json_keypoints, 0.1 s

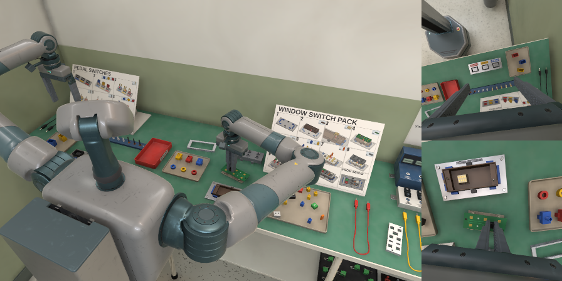R 603 -96 28, 0 0 -100, 21 98 0, 11. L 436 588 300, 0 0 -100, 0 100 0, 128. Base. Camera -295 -442 992, 69 34 -64, 42 -91 -3
{"right": {"points": [602.3, -96.0, 148.2, 599.6, -111.4, 28.2, 605.9, -81.2, 28.2]}, "left": {"points": [436.3, 588.3, 420.4, 436.1, 662.0, 300.2, 436.1, 514.0, 300.5]}, "base": [0.0, 0.0, 0.000]}

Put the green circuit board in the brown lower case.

{"right": {"points": [603.0, -96.2, 155.3, 600.6, -109.6, 35.3, 606.2, -83.3, 35.3]}, "left": {"points": [436.1, 587.9, 420.5, 436.0, 661.8, 300.5, 436.0, 513.8, 300.6]}}
